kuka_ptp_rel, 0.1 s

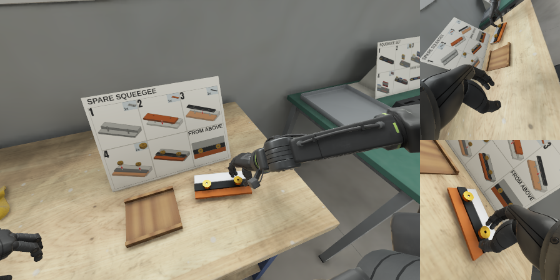R joints 121 68 -147 132 42 -40 67, 426 -238 932, -2 -1 -100, 94 33 -3, 35, tips 13 16 105, 20 63 105, 6 63 105, -8 34 52, -18 34 48. L joints 117 100 -119 138 97 -56 -20, 342 269 1011, 0 0 -100, -57 82 0, 34, tips 12 -16 104, 20 -62 105, 5 -62 105, -8 -34 56, -18 -33 50. Torso joints 748. Base. Head -20 43. Camera 129 -29 1423, 69 -25 -68, -34 -94 0

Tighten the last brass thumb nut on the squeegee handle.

R: PTP_REL {A1 0.47, A2 0.53, A3 -0.13, A4 -2.42, A5 11.52, A6 4.31, A7 -18.17}
R: GRIP(34.5)
R: SET_ring({ring_x 0.0, ring_y -0.9, ring_z 1.4})
L: PTP_REL {A1 0.00, A2 -0.01, A3 0.01, A4 0.03, A5 -0.02, A6 0.00, A7 0.05}
